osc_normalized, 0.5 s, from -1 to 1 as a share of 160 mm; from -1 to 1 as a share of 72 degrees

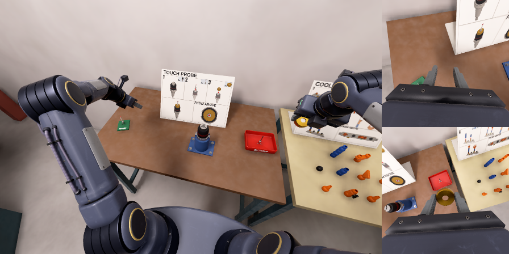R 456 -293 359, 46 -11 -88, -29 -96 -3, 45. L 615 419 168, 50 -20 -84, -37 -93 0, 39. Base. Head 10 50. Camera 48 14 743, 63 11 -77, 18 -98 0

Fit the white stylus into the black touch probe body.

[0.000, 0.002, 0.001, 0.000, 0.000, 0.000, 0.39, -0.120, 0.653, -0.262, 0.001, 0.003, 0.095, 0.28, 0.000, 0.000, 0.000, 0.000, 0.000]
